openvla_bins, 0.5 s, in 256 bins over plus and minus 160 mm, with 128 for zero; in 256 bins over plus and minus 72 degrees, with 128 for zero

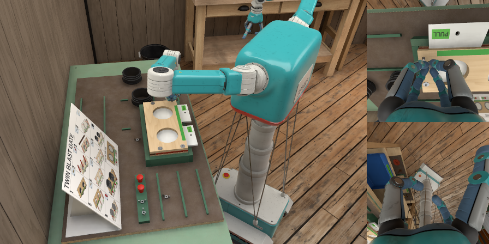R 388 -497 1958, -2 75 66, 77 44 -47, 27, tips 0 -20 111, 96 0 108, 0 21 111, -95 0 110. L -56 -118 1658, -2 74 67, 79 42 -44, 6, tips 0 13 123, 7 0 123, 0 -6 123, -15 0 123. Base. Camera 1135, 2 -75 -67

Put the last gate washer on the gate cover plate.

128 128 128 128 128 128 55 128 128 128 128 128 128 128 128 128 128 128 128 131 125 139 129 132 131 0 128 128 128 128 128 128 128 128 128 128 128 128 128 128 128
